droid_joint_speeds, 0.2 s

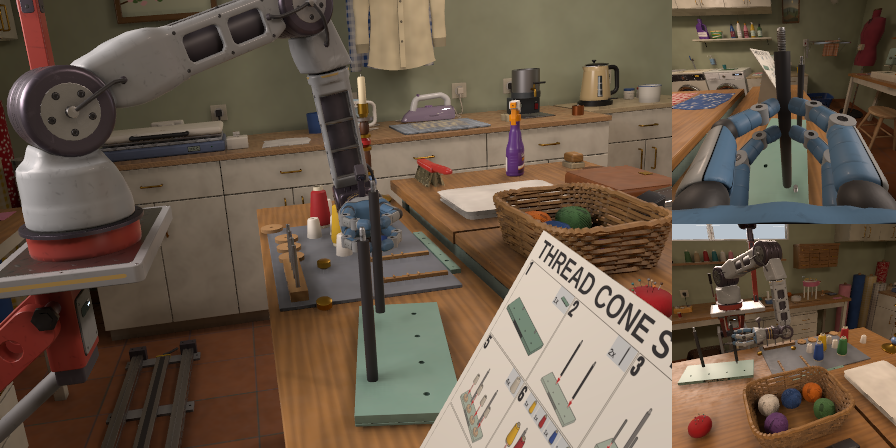R joints -27 67 104 -61 95 -98, 655 -18 170, -3 -100 0, -100 3 -1, 7, tips 18 -11 146, 18 12 146, -18 13 145, -18 -11 146. Torso joints 523. Base. Camera 487 -947 458, 11 96 -27, 99 -14 -8

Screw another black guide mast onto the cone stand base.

[-0.05, 0.03, 0.10, 0.06, -0.06, 0.12, 1.00, 0.000, 0.000, 0.000, 0.000, 0.000, 0.000, 0.000, 0.000, 0.000, 0.000, 0.000, 0.000, 0.000, 0.000, 0.000, 0.00]
